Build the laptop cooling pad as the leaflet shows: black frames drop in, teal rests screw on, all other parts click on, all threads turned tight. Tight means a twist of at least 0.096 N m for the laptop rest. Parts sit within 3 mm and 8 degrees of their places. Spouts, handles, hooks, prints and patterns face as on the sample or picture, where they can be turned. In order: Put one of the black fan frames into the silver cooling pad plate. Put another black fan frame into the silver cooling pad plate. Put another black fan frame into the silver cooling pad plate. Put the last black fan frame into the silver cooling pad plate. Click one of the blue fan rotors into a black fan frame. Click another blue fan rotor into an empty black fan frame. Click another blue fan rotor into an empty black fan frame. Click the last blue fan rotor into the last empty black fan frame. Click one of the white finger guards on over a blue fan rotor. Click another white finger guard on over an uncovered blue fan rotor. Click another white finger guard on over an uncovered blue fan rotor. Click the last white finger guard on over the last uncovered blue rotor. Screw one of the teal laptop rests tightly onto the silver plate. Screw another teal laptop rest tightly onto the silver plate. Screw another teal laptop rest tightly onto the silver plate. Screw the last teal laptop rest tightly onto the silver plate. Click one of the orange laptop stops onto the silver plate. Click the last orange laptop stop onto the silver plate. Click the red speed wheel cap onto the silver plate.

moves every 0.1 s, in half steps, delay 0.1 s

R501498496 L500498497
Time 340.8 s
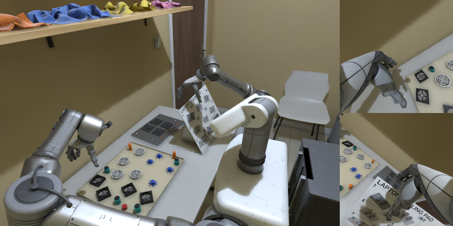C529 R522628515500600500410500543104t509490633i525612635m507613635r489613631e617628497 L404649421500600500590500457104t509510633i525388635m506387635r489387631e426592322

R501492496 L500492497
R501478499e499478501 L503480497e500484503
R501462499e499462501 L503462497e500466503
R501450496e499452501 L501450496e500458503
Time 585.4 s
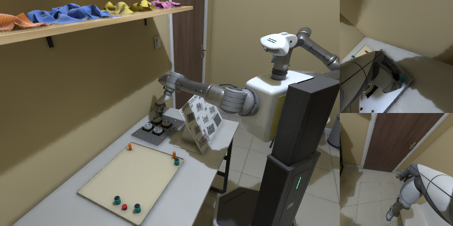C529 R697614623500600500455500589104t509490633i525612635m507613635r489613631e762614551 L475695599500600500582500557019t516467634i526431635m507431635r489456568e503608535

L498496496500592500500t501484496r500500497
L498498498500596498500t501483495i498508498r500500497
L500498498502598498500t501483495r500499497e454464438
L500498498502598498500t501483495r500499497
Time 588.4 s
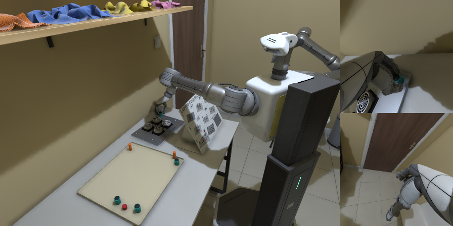C529 R697614623500600500455500589104t509490633i525612635m507613635r489613631e762614551 L474695599500600501593499535033t515474634i526426635m507425635r489456571e499603531

L502500496500448500500
L500500494500478500500
L500498496
hold
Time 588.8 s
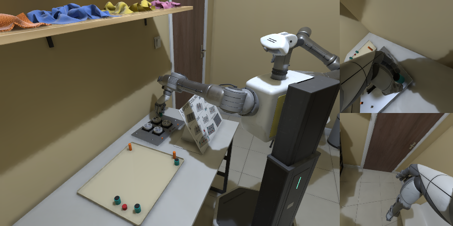C529 R697614623500600500455500589104t509490633i525612635m507613635r489613631e762614551 L475695599500600500572500569033t515474634i526426635m507425635r489456571e506611537

hold
L498498496t501497500i500503500m500504500
L496498496500498500500t501495500i500504500m500505500
Li500504500m500505500
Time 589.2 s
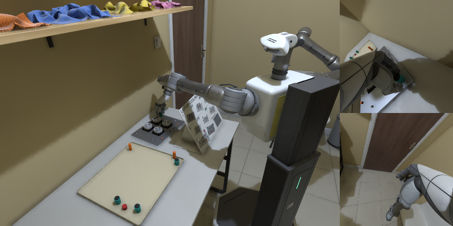C529 R697614623500600500455500589104t509490633i525612635m507613635r489613631e762614551 L475695599500600500572500569032t515474634i526426635m507426635r489456571e506611537

L500498496500500500500t501496500i500504500m500505500
L500498496t501496500i500504500m500505500
L498498498500502500500t500501500i500504500
L498500498500508500500t500495499i499501500m500502499r500500499
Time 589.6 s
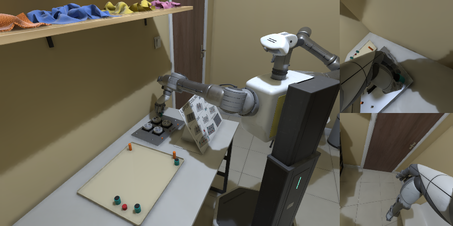C529 R697614623500600500455500589104t509490633i525612635m507613635r489613631e762614551 L474695599500600500572500570022t515469634i526431635m507431636r489456571e506611537

L500500496500518500500t501489497i499503499m500504498r500500497
L500498498500538500500t502483495i499505498m500506497
L498498498500560500500t501484495i499506498r500500497
L498498496502580500500t501483495i499508497m499509496r500500497
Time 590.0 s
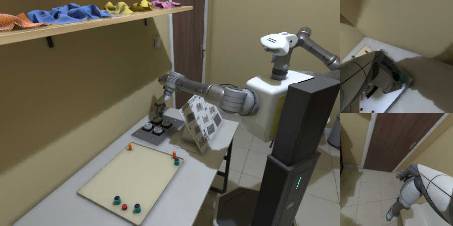C529 R697614623500600500455500589104t509490633i525612635m507613635r489613631e762614551 L474695599500600499582500557020t516468634i525432635m507432635r489456569e503608535

L498498496502592500500t501483496i499507498r500500497
L498498498500598500500t501483495r500500497
L498498498500600500500t501483495m500508497r500500497
L498498498502600498500t501483495r500499497
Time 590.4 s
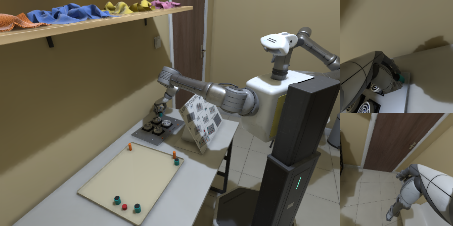C529 R697614623500600500455500589104t509490633i525612635m507613635r489613631e762614551 L474695599500600499600500495019t516468634i525432635m506433635r489456565e493597524

L498498496502598498500t501483495r500499497e458486436
L498498496500596498500t501483495i499507498
L500500496500594498500t501484495r500499498e468508446
L500500498502582498500t500484495i499508498
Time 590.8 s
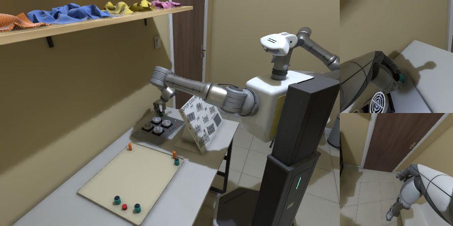C529 R697614623500600500455500589104t509490633i525612635m507613635r489613631e762614551 L474695598500600499570499429019t516467634i526432635m506433635r489455562e484593510

L500498498504566498500t500485496r499499499
L498498498504538498500t500484496
Lt500484496r500499499
L500498498502502500500t500484495
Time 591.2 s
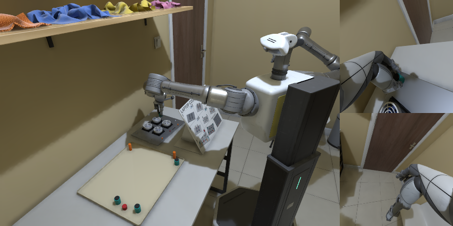C529 R697614623500600500455500589104t509490633i525612635m507613635r489613631e762614551 L474695598500600500529500404019t516467634i526432635m506433635r489454561e478599501

Lt500489497i499505499m500506498
Lt499489497
Lt500491498i499504499m500505499
Lt500496499i500502499m500502499
Lt500500499i500500499m500500499
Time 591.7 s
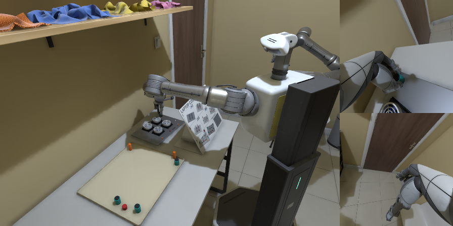C529 R697614623500600500455500589104t509490633i525612635m507613635r489613631e762614551 L474695598500600500528500404020t515468634i526432635m506432636r489453560e478600500

Lt500501500i500499500
L500500498500498500500m500499500
L502500498498478500500i500499500m500499500
L502498496498454500500t500502500i500497500m500497500
L502496498500432500500t499505500i500494500m500493500r500501503e528468548
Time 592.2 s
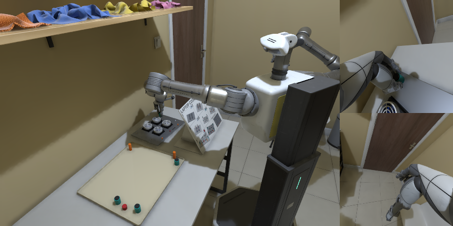C529 R697614623500600500455500589104t509490633i525612635m507613635r489613631e762614551 L474695598500600499539499408023t515470634i526430635m506431635r489453560e479598502

L500496500500412500500t499504500m500493500r500501505
L498496500500402502500i500497500m500496500r500501506
L498496500500398504500r500501506
L500498498498396502500m500501500r500501505
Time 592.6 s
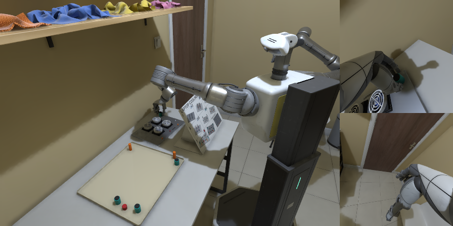C529 R697614623500600500455500589104t509490633i525612635m507613635r489613631e762614551 L474695598501600501587499451033t515474634i526425635m506424635r489455565e486593513

L502498498498396502500r500502505
L502498498498396502500
L500500498498398500500
L502500498498406500500
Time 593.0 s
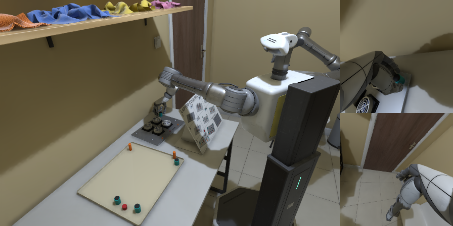C529 R697614623500600500455500589104t509490633i525612635m507613635r489613631e762614551 L474695599500600501596500526033t515474634i526425635m506425635r489457571e496600527

L502500496498422500500
L502498496500450500500
L502498496500478502500
L500498496
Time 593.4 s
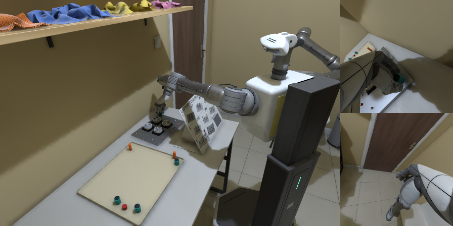C529 R697614623500600500455500589104t509490633i525612635m507613635r489613631e762614551 L474695599500600500572500569033t515474634i526425635m506425635r489457571e506610537

hold
hold
Lt501496500i500504500m500503500
Lt501494500i500505500m500505500
Li500505500
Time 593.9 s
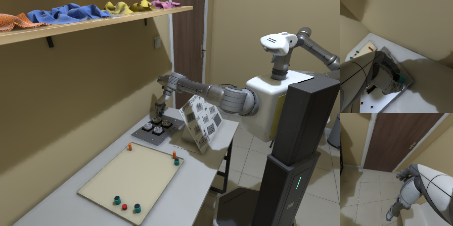C529 R697614623500600500455500589104t509490633i525612635m507613635r489613631e762614551 L474695599500600500572500569030t515472634i526426635m506426635r489457571e506611538

Lt501495500i499505500m500505500
Lt500501500i500505500m500505500
Lt500497499i499501500m500501500
L498498496500506500500t501490497i499503498m500502498r500500498
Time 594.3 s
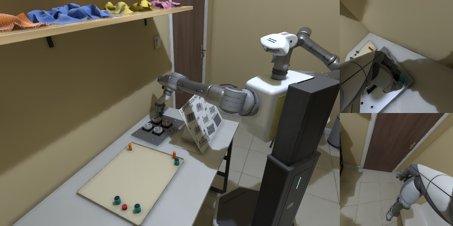C529 R697614623500600500455500589104t509490633i525612635m507613635r489613631e762614551 L474695599500600500572500569022t515470635i526431636m506431636r489457571e506611538

L500500498500518500500t502482495i499506498m500504497r500500497
L500498498500540500500t502482494i499507497m500506497r500500497
L498496496500560498500t501483495i499507498r500500497
L496498496500580498500t501484496i499508498r500500497
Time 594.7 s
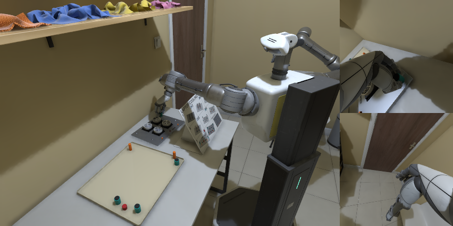C529 R697615623500600500455500589104t509490633i525612635m507613635r489613631e762614551 L475695599500600499585501552019t516467634i526431635m506431634r489457568e504608535

L496498496502594500500t501484495m500506498r500500497
L498498496502598500500t501484495r500499497
L498498498500598500500t501483495i499506498r500499497
L498498498500600498500t501483495i499507498r500499497e458472438
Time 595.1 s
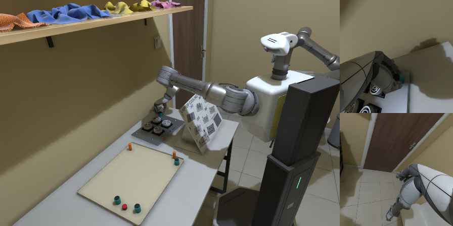C529 R697614623500600500455500589104t509490633i525612635m507613635r489613631e762614551 L474695599500600500599500485019t516467634i526432635m506432634r489456564e493597524

L498498498500598498500t501483495r500499497
L498498498502594498500t501483495
L500498496502590498500t501483495r500499499
L500500496502580498500t501484495r500498499
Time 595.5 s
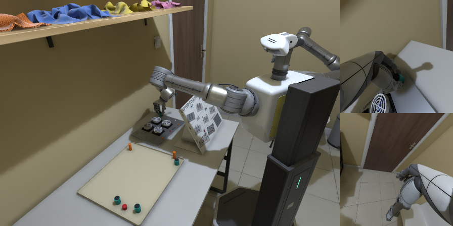C529 R697614623500600500455500589104t509490633i525612635m507613635r489613631e762614551 L474695598500600499564499424019t516467634i526432635m506432634r489455561e484593510

L500498498502566498500t501485496
L498498500502542498500t500485496
L498498500504518498500t500485496
Lt501484495
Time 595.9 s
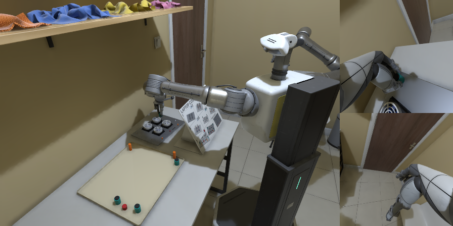C529 R697614623500600500455500589104t509490633i525612635m507613635r489613631e762615551 L474695598500600499528499404019t516467634i526432635m506432634r489453560e478600501

Lt501484495
Lt500485495i499507498m500505498
Lt500493498i499503499m500502499
Lt500501500i500499500m500499500
hold
Li500499500m500499500
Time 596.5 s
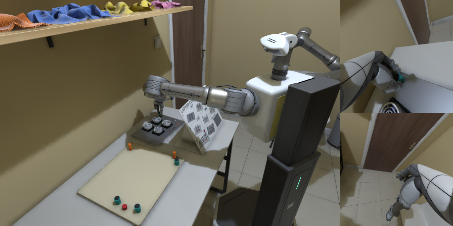C529 R697614623500600500455500589104t509490633i525612635m507613635r489613631e762614551 L474695598500600500528500404022t515469634i526431635m507431635r489453560e478601499

L502500498500482500500t500500499i500499500m500499500
L502500496498458500500t500501500i500498500m500498500
L502498498498438500500t499505500i500495500m500495500r500501502e526468548
L500496500498416502500m500495500r500502505
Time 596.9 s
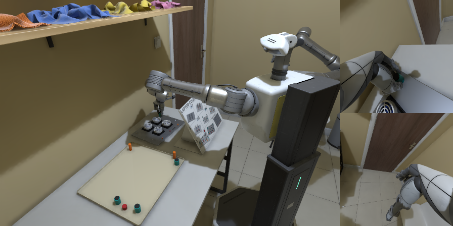C529 R697614623500600500455500589104t509490633i525612635m507613635r489613631e762614551 L474695598501600500547499412024t515470634i526429635m507429635r489453560e480596504

L498496498500402502500t499503500r500501506
L498496498500396504500m500499501r500501506
L500498500498396504500r500501505
L502500498498396502500r500502504
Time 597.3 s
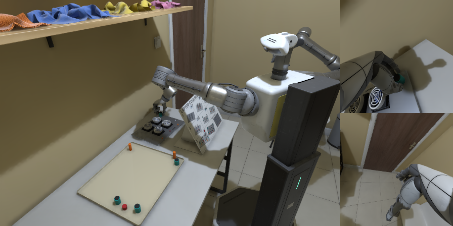C529 R697614623500600500455500589104t509490633i525612635m507613635r489613631e762614551 L474695599501600501594499465032t515474634i526425635m507425635r489455567e487594515

L500500496498396502500r500501503
L500498498498398502500r500501502
L502498498498404500500
L502500496498420500500
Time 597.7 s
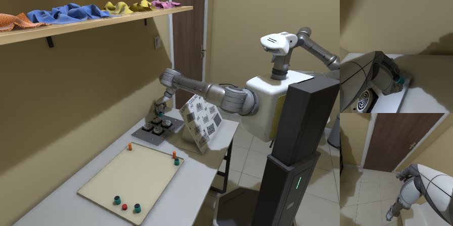C529 R697614623500600500455500589104t509490633i525612635m507613635r489613631e762614551 L474695599500600500592500540032t515474634i526425635m507425636r489457571e498603530

L502500496500442500500
L502500496500472500500
hold
hold
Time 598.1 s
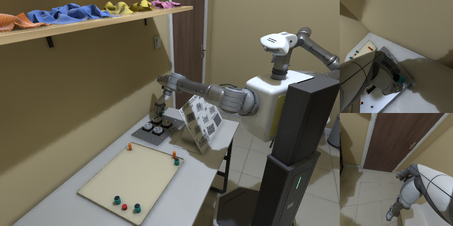C529 R697614623500600500455500589104t509490633i525612635m507613635r489613631e762614551 L474695599501600500572500569032t515474634i526425635m507425636r489457571e506611537

hold
Lt500497500i499503500m500503500
L498498496500498500500t501495500i499505500m500505500
Lm500505500
Lt501496500i500505500m500506500
Lt500501500i500505500m500505500
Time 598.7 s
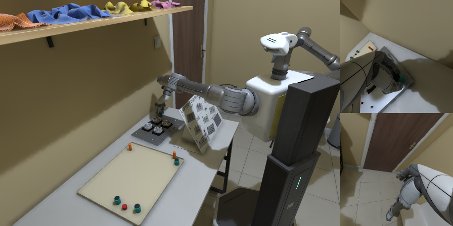C529 R697614623500600500455500589104t509490633i525612635m507613635r489613631e762614551 L474695599500600500572500570025t515470634i525429635m507430636r489457571e506612538

L500498496500502502500t500497499i500501499m500501499
L500500498500508500500t501490498i500503499m500503498r500499498
L500500498500518500500t502483495i499505498m500505497r500500497
L500498496502540500500t501483495i499507498m500507497r500500497
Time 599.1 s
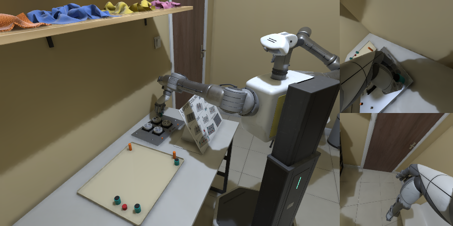C529 R697614623500600500455500589104t509490633i525612635m507613635r489613631e762614551 L474695599500600499573500568022t515469634i525431635m507432635r489457571e506611537

L498498496502562500500t501484495i499508498m500508497r500500497
L496498496500580500500t501485496r500500497
L496498496500592500500t501485496r500500497
L498498498500598500500t501484495r500500497
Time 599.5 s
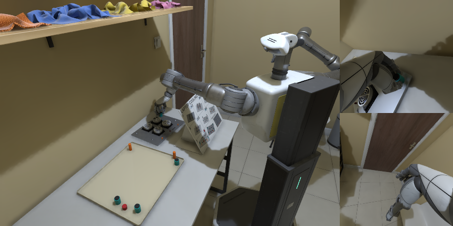C529 R697614623500600500455500589104t509490633i525612635m507613635r489613631e762614551 L474695599500600500595500531019t516468634i526432635m507433635r489456567e498603530

L498498498500598498500t501483495i499506498r500499497
L498498498500598498500t501484495r500499497
L498498498502598498500t501484495r500499497
L500498496502598498500t501484495r500499498
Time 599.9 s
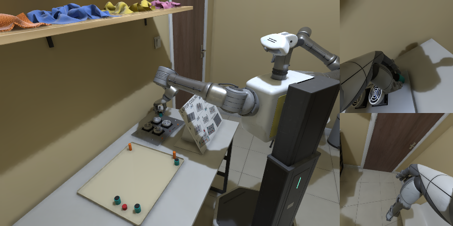C529 R697614623500600500455500589104t509490633i525612635m507613635r489613631e762614551 L474695599500600499591500459019t516468634i526433635m507433635r489456563e488595517

L500500496502596498500t501484495e470502446
L500500498502582498500t501485496i498508498r500498499
L500498498502564500500t501486496
L498498498502538500500t501485496
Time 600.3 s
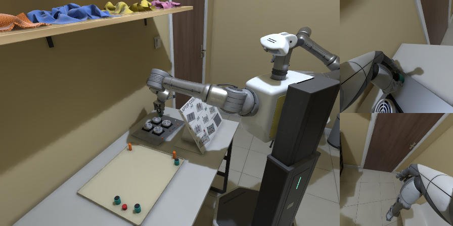C529 R697614623500600500455500589104t509490633i525612635m507613635r489613631e762615551 L474695598500600499544499410019t516467633i526432635m507432635r489454561e481595504

L498498498502514498500t501485496
Lt501485496
Lt501485495
Lt501488497i499506498m500506498
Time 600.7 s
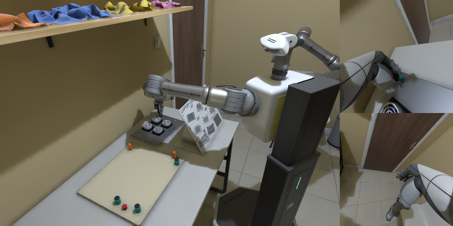C529 R697614623500600500455500589104t509490633i525612635m507613635r489613631e762614551 L474695598500600500528500404019t516468634i525432635m507432635r489453560e478600500

Lt500495499i500502499m500502499
Lt500501500i500499500m500499500
L500498498
L500498498500496500500t500501500i500499500m500499500
L502500498500478500500i500499500m500499500
L502500496500456500500t500502500i500497500m500497500
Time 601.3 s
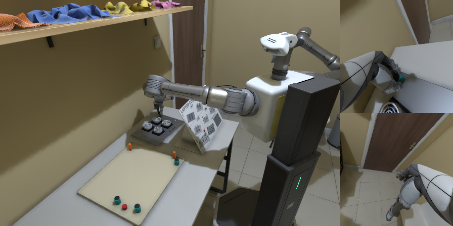C529 R697614623500600500455500589104t509490633i525612635m507613635r489613631e762614551 L474695598500600500529500404023t515470634i525430635m507431635r489453560e478600500

L502498498500434500500t499504500i499496500m500496500e526472546
L500496500500412502500t500503500i499496500
L498496500500400502500i500498500m500497500r500501503
L500496500500396502500r500503506
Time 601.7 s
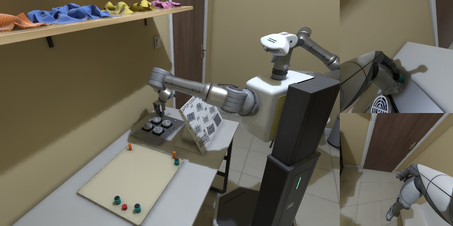C529 R697614623500600500455500589104t509490633i525612635m507613635r489613631e762614551 L474696598501600500570499428030t515473634i525426635m507427635r489453560e483594509

L500498500498396502500i501500500r500503507
L502498498498398502500t500501500r500502507
L502500496498398502500r500501505
L502500498498396500500
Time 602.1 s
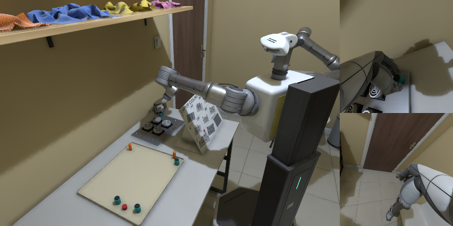C529 R697614623500600500455500589104t509490633i525612635m507613635r489613631e762614551 L474695599500600501600500497031t515473634i526426635m507426635r489456568e493598524

L502500498498406500500r500500502
L502500496498424500500
L502498496498448500500
L502498496500478500500
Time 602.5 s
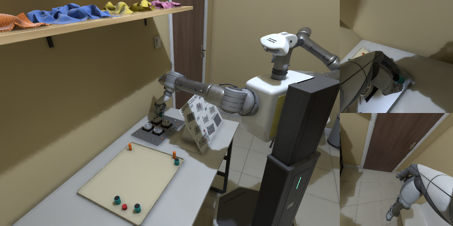C529 R697614623500600500455500589104t509490633i525612635m507613635r489613631e762614551 L474695599500600500579500562032t515473634i526426635m507425635r489457571e504609536

hold
L500500496500500500500
hold
hold
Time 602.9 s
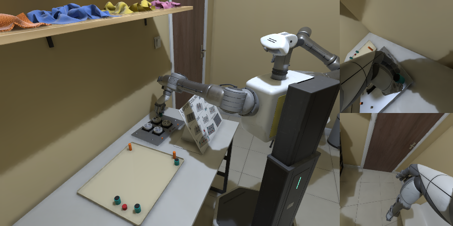C529 R697614623500600500455500589104t509490633i525612635m507613635r489613631e762614551 L474695599500600500572500569032t515473634i526426635m507425635r489457571e506612537

Lt500497500i500503500m500503500
Lt501496500i500505500m500505500
hold
Lt501497500i500505500m500505500
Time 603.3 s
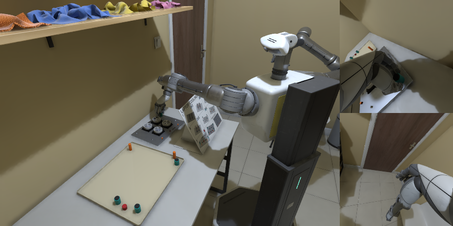C529 R697614623500600500455500589104t509490633i525612635m507613635r489613631e762614551 L474695599500600500572500569027t515471634i526428635m507428635r489457571e506612538

Lt500497500i500505500m500505500
L500498498t500501500i500501500m500501500
L500498498500508500500t500494499i499502499m500502499r500500499
L500498498500518500500t501487496i499505498m500505497r500500497
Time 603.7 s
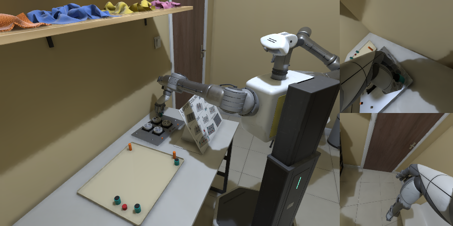C529 R697614623500600500455500589104t509490633i525612635m507613635r489613631e762614551 L474695599500600500572500569022t515470634i526432636m507432636r489457571e506612538

L500498498500538500500t501484495i499508497m500507496
L500498496500560500500t501485496m500507497r500500497
L498496496502580500500t501485496i499509497m500508497r500500497
L498496498502592500500t501485496i498509498r500500497
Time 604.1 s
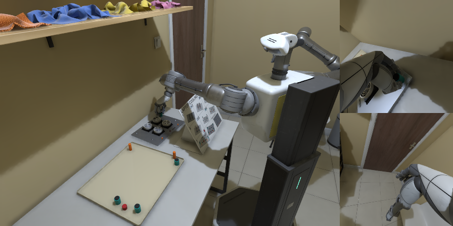C529 R697614623500600500455500589104t509490633i525612635m507613635r489613631e762614551 L474695599500600499589501546019t516468633i526432635m507432634r489457568e501606533

L498496498500598500500t501485496i498508498r500500497
L500498498500598498500t501484496r500499497
L500498498500598498500t501484496r500499497
L500498498502598498500t501484496r500499497e460484438
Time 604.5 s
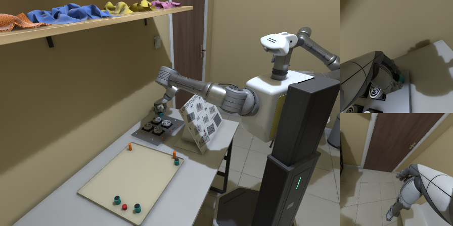C529 R697614623500600500455500589104t509490633i525612635m507613635r489613631e762614551 L474695599500600499597500476019t516468634i525433635m507433635r489456564e490596520

L500498498502596498500t501484496
L502500496500592498500t501484495r500499498
L500500498502580498500t500485495e472524452
L500498498502564498500t500486495r500498499
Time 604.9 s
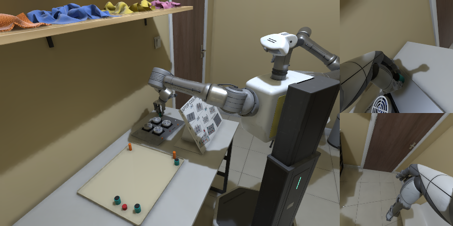C529 R697614623500600500455500589104t509490633i525612635m507613635r489613631e762614551 L475695598499600499556499417019t516467634i525432635m507432635r489455561e482594507

L500498500502538498500t500486495
L500498500t500486496
L500498498t500487496i499507498m500506498
Lt500489498i500505499m500504499
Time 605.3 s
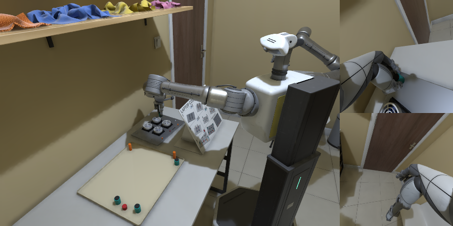C529 R697614623500600500455500589104t509490633i525612635m507613635r489613631e762614551 L474695599499600499527500404019t516468634i525432635m507433635r489453560e478600500

Lt500491498i500504499
Lt500497499i500502499m500502499
Lt500500499i499500500m500500499
Li499499500
L502498498500498500500t500501500m500499500
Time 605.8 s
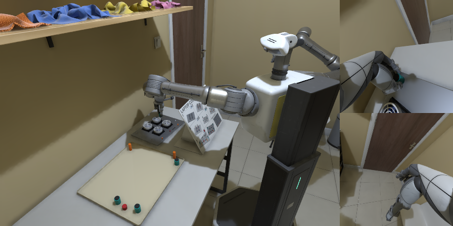C529 R697614623500600500455500589104t509490633i525612635m507613635r489613631e762614551 L474695599500600500528500404022t515470634i526432635m507432635r489453560e478600500

L502498498500478500500i500499500m500499500
L502498496500454500500t500502500i500497500m500497500e524460544
L502498496500432500500t500503500i500496500m500496500e526474548
L500498498500414502500t500502500m500496500
